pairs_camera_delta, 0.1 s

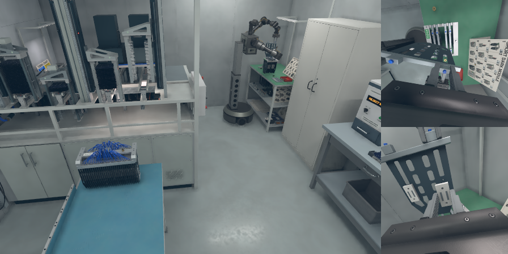R 1379 -1259 3771, 22 -47 85, 98 11 -19, 28. L 1392 -1400 3759, 0 86 51, 98 10 -18, 23. Base. Camera 1252, -1 -86 -51

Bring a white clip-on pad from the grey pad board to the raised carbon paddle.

R: position x=+4 y=-13 z=+20 rotation rx=+1.3 ry=+0.4 rz=-0.2 grip=-28 | L: position x=-1 y=+0 z=-1 rotation rx=+0.1 ry=-0.1 rz=+0.1 grip=-23 | base forward=+0 left=+0 turn_left=+0.0
